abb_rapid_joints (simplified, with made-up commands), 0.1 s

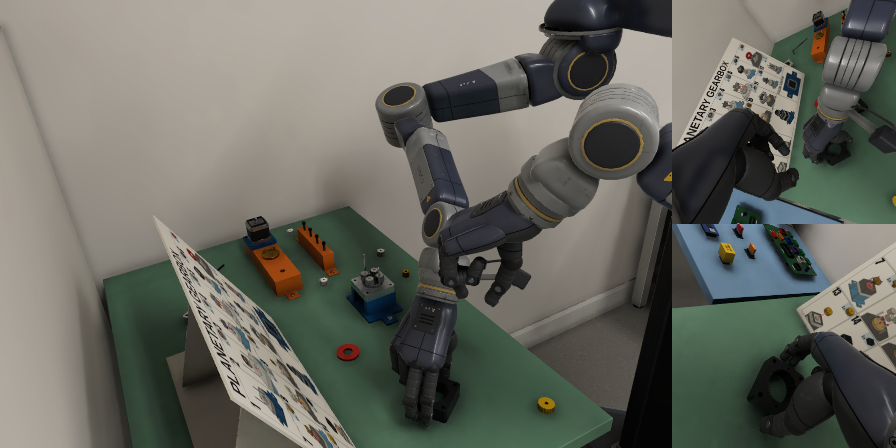R joints 25 76 -107 88 48 -45 48, 521 -4 20, 0 0 -100, 83 55 0, 76, tips 15 1 125, 23 92 125, 6 92 125, -10 40 66, -22 40 60. L joints 34 76 -62 94 78 -81 -2, 510 66 235, 0 0 -100, -57 82 0, 8, tips 15 -30 124, 15 -64 125, 6 -43 74, -10 -40 65, -22 -39 60. Torso joints 558. Base. Camera 846 462 607, -35 -81 -47, -90 44 -9
T_ROB_R: MoveAbsJ [25.5,75.7,-106.7,88.0,47.5,-44.5,48.5], v10, fine, tool0;
T_ROB_R: g_MoveTo 75.6;
T_ROB_R: Set_thumb [14.7,1.3,124.7];
T_ROB_R: Set_index [23.5,91.9,125.1];
T_ROB_R: Set_middle [6.0,91.9,125.0];
T_ROB_R: Set_ring [-9.8,40.0,66.0];
T_ROB_R: Set_little [-21.5,39.6,59.7];
T_ROB_L: MoveAbsJ [34.3,76.4,-62.1,93.7,78.0,-80.9,-2.4], v10, fine, tool0;
T_ROB_L: g_MoveTo 8.4;
T_ROB_L: Set_thumb [15.0,-30.2,124.0];
T_ROB_L: Set_index [15.1,-63.9,125.3];
T_ROB_L: Set_middle [6.1,-43.3,73.8];
T_ROB_L: Set_ring [-10.2,-39.7,65.5];
T_ROB_L: Set_little [-21.6,-39.0,59.5];
Set_torso [558.0];
Set_base [0.0,0.0,0.0];

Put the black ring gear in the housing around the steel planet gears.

T_ROB_R: g_MoveTo 66.8;
T_ROB_R: Set_thumb [14.7,4.2,123.7];
T_ROB_R: Set_index [23.5,85.5,125.1];
T_ROB_R: Set_middle [6.0,87.4,125.0];
T_ROB_R: Set_ring [-10.2,40.1,66.2];
T_ROB_R: Set_little [-21.1,39.8,59.8];
T_ROB_L: g_MoveTo 8.8;
T_ROB_L: Set_thumb [15.2,-30.2,124.1];
T_ROB_L: Set_index [14.9,-63.1,125.2];
T_ROB_L: Set_middle [5.7,-43.6,73.5];
T_ROB_L: Set_little [-21.3,-39.1,59.6];
